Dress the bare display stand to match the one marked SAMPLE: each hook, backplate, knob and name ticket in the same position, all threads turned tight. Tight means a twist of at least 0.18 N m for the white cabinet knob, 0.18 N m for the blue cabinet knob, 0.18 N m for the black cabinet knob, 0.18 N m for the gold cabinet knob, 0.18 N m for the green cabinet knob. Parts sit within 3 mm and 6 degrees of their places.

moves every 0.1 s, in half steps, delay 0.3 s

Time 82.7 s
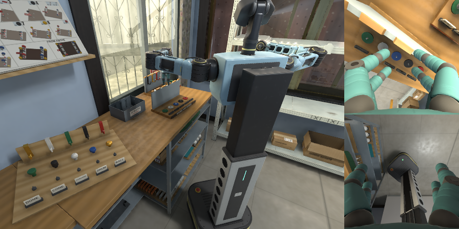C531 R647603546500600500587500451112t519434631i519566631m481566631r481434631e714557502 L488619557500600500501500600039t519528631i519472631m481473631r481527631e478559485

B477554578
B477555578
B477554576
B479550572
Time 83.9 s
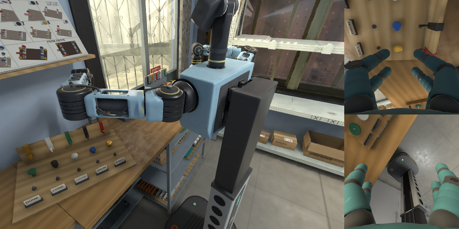C531 R539603507500600500600500509112t519434631i519566631m481566631r481434631e618557509 L402619427500600500444499583039t519528631i519472631m481473631r481527631e434559360

hold
hold
hold
hold
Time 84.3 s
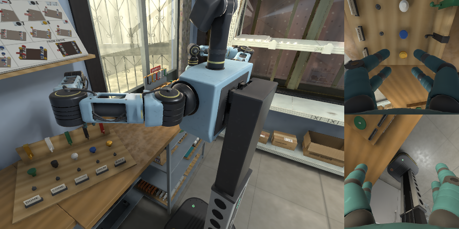C531 R536603505500600500599500511112t519434631i519566631m481566631r481434631e612557507 L400619421500600500442500582039t519528631i519472631m481473631r481527631e434559352

hold
hold
hold
hold
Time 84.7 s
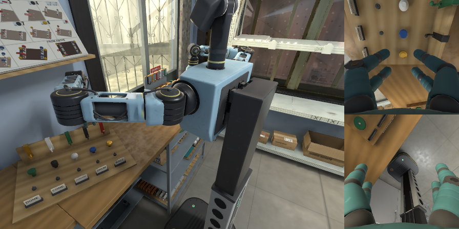C531 R536603505500600500599500511112t519434631i519566631m481566631r481434631e612557507 L400618421499600500442500582039t519528631i519472631m481473631r481527631e434559352

hold
hold
L501516498
L500538500
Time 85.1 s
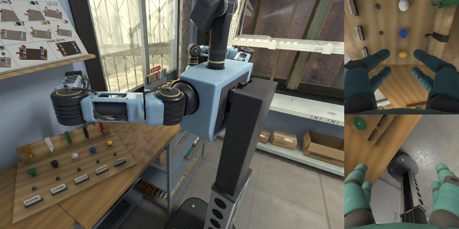C531 R536603505500600500599500511112t519434631i519566631m481566631r481434631e612557507 L400618421499600500442500582039t519528631i519472631m481473631r481527631e434559352

L500564500
L499584502
L497598501
L498606499
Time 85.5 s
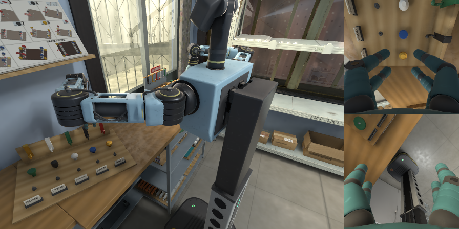C531 R536603505500600500599500511112t519434631i519566631m481566631r481434631e612557507 L400623421500600500442500582039t519528631i519472631m481473631r481527631e434560352

L498608499
L499608502
L500598500
L501586498502500501500
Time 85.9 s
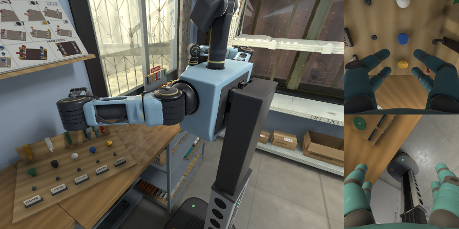C531 R536603505500600500599500511112t519434631i519566631m481566631r481434631e612557507 L399640422500600499443500582039t519528631i519472631m481473631r481527631e434567355

L501566498
L501546498
L503526499
hold
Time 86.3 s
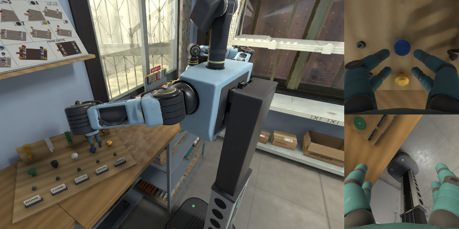C531 R536603505500600500599500511112t519434631i519566631m481566631r481434631e612557507 L399658422500600500442500582039t519528631i519472631m481473631r481527631e434574359

hold
hold
Lt500496500i500504500m500504500r500496500
hold
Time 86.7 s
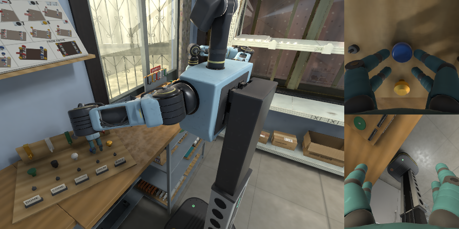C531 R536603505500600500599500511112t519434631i519566631m481566631r481434631e612557507 L399663422500600500442500582039t519528631i519472631m481473631r481527631e435577361

Lm500504500
Lt500496501i500504501m500504501r500496501
Li500504501m500504501r500496501
Lt500501500i500504500m500504500
Lt500497499i500504499m500504499r500496499
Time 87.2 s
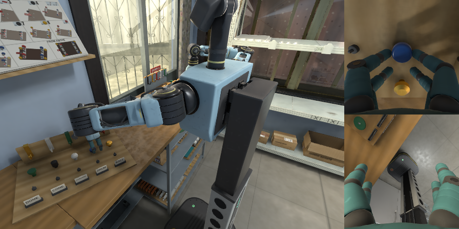C531 R536603505500600500599500511112t519434631i519566631m481566631r481434631e612557507 L399663422500600500442500582032t519524631i519476631m481477631r481523630e435577361

Lt500491497i500512496m500511496r500490496
Lt500486495i500518493m500517493r500483493
Li500519493
L501496498t500486496i500520493m500511496r500489496
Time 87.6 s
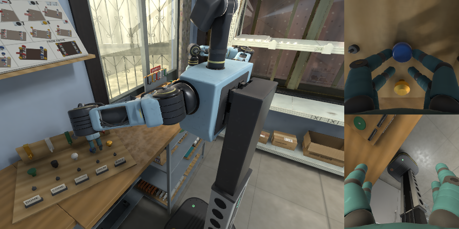C531 R536603505500600500599500511112t519434631i519566631m481566631r481434631e612557507 L399662422500600500442500582029t519524631i519478631m481481631r481519631e435577361

L501484498i500521492m500505498r500495498
L501466498
L503440499
L504420501500494500500
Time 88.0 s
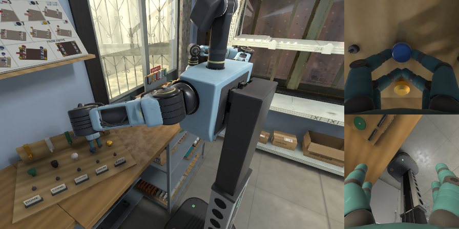C531 R536603505500600500599500511112t519434631i519566631m481566631r481434631e612557507 L399662422500600500442500582027t519521630i519479631m481494626r481506626e435577361

L515412512498470499500t500488496i500519493m500503499r500497499e493460495
L524418526498444499500e496462509
L535440539498418499500t500489497i500518494m500502499r500498499e498474523
L541462545501404498500e499486532
